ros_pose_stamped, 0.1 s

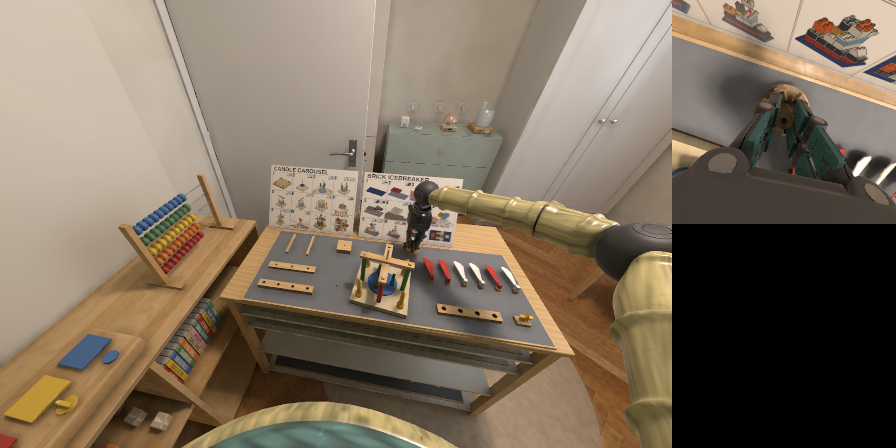R 889 -87 72, 1 1 -100, 13 -99 0, 19. Base. Camera 133 24 700, 76 22 -61, 28 -96 0
pose: {position: {x: 0.8888, y: -0.0873, z: 0.0721}, orientation: {x: -0.998, y: -0.065, z: -0.005, w: 0.002}}
gripper: {position: 0.0186}
base: {forward: 0.0000, left: 0.0000, turn_left: 0.000}

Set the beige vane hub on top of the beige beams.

pose: {position: {x: 0.8853, y: -0.0858, z: 0.1227}, orientation: {x: -0.996, y: -0.087, z: -0.005, w: 0.003}}
gripper: {position: 0.0105}
